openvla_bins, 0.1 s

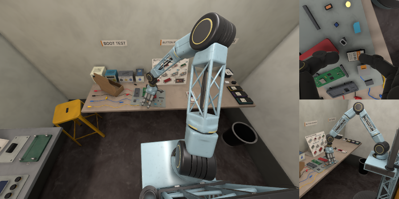R 24 -16 1001, -1 63 78, -51 67 -55, 40, tips 0 -33 158, 30 125 157, 0 30 161, -30 125 157. Camera 1639, 0 -61 -79

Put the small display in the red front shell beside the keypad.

111 131 130 128 121 119 66 128 128 128 128 128 128 128 128 128 128 128 128
